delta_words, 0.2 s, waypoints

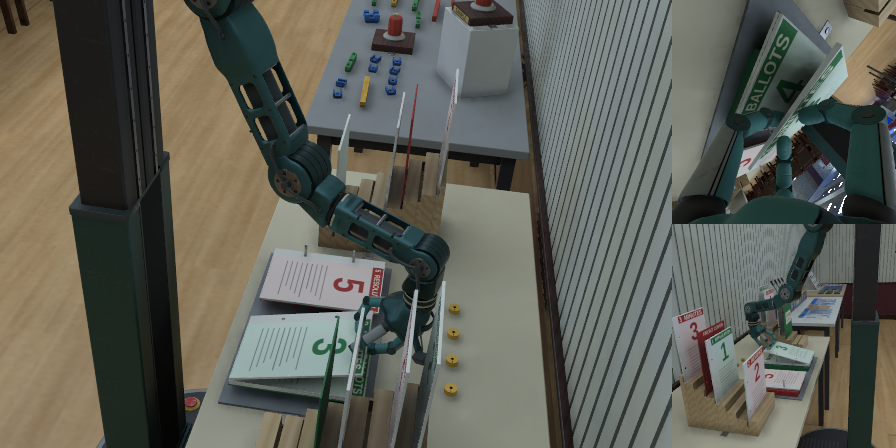R 106 1065 1145, -65 75 10, -74 -66 11, 21, tips 0 -4 147, 23 13 136, -23 13 136. Base. Camera 1900, 3 57 82, 100 -6 0

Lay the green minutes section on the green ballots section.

R right 3 down 13 tipright 2 open 2t500519485i497498500m503498500 B500500500
